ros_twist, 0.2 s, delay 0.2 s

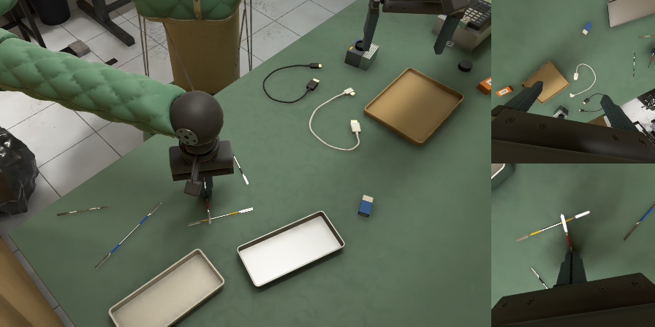R 767 149 12, 0 0 -100, 22 -97 0, 2. L 618 485 270, 0 0 -100, 0 -100 0, 110. Camera 1236 263 743, -59 -4 -80, -7 100 0

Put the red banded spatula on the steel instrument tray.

right_twist: {linear: {x: 0.000, y: -0.001, z: 0.074}, angular: {x: 0.00, y: 0.00, z: 0.00}}
right_gripper: {position: 0.000}
left_twist: {linear: {x: 0.000, y: 0.000, z: 0.000}, angular: {x: 0.00, y: 0.00, z: 0.00}}
left_gripper: {position: 0.110}
